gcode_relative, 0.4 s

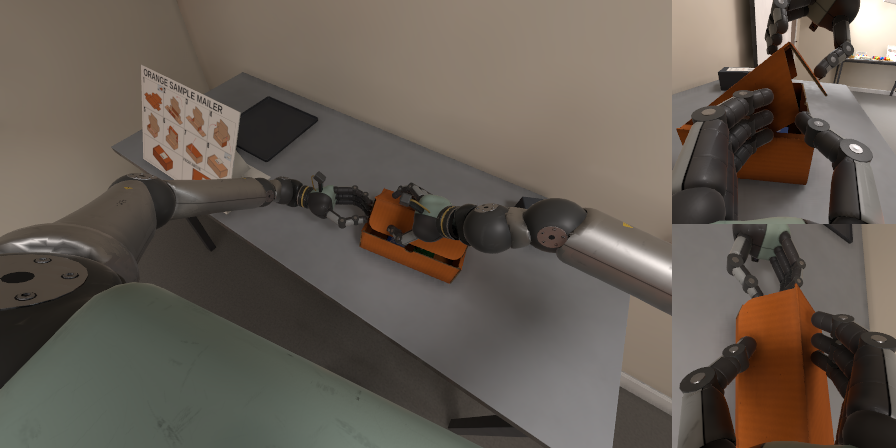R 543 63 170, 41 63 -66, 86 -3 51, 55, tips 0 -38 146, 23 35 146, 0 35 146, -23 35 147. L 560 152 109, 5 -100 5, -100 -5 -3, 22, tips 0 20 145, 23 -19 147, 0 -19 147, -23 -18 146. Base. Head 24 54. Camera 118 31 692, 53 24 -81, 41 -91 0

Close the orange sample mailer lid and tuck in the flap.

T1 G91 G1 X5.1 Y-0.1 Z-25.4 A-0.5 B-9.6 C-0.1 S55.8
T1 M100 (thumb) 0.0 0.2 -1.2
T2 G91 G1 X0.0 Y0.3 Z-1.2
T2 M100 (ring) 0.0 -1.4 0.0
